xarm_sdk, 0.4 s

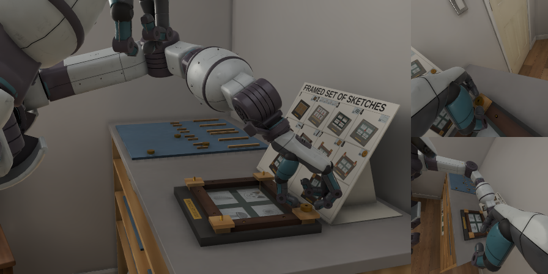R 343 -444 384, 0 0 -100, 71 71 0, 16, tips 24 32 133, 26 84 135, 8 55 93. L 717 -365 48, 0 -1 -100, -80 61 -1, 16, tips 24 -32 133, 26 -84 135, 9 -54 93. Base. Camera 167 -1109 427, 38 89 -24, 92 -39 0
right.set_servo_cartesian([342.6, -444.0, 383.8, 180.0, -0.1, 135.0])
right.set_gripper_position(116)
right.move_thumb(24.1, 32.4, 132.8)
right.move_index(25.6, 83.5, 134.7)
right.move_middle(8.5, 54.6, 92.8)
left.set_servo_cartesian([716.7, -364.8, 48.3, -179.5, -0.7, -127.3])
left.set_gripper_position(118)
left.move_thumb(23.6, -32.1, 132.9)
left.move_index(25.5, -83.6, 134.9)
left.move_middle(8.7, -54.3, 92.6)
base.move(0.0, 0.0, 0.0)

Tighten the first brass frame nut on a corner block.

right.set_servo_cartesian([342.2, -444.1, 383.7, 179.9, -0.1, 135.0])
right.set_gripper_position(117)
right.move_thumb(24.1, 32.2, 132.8)
left.set_servo_cartesian([713.1, -364.8, 46.8, -179.2, 0.2, -82.9])
left.set_gripper_position(113)
left.move_thumb(23.6, -33.1, 132.9)
left.move_index(25.7, -83.5, 134.9)
left.move_middle(8.7, -54.4, 92.5)
base.move(-0.2, -0.1, 0.0)
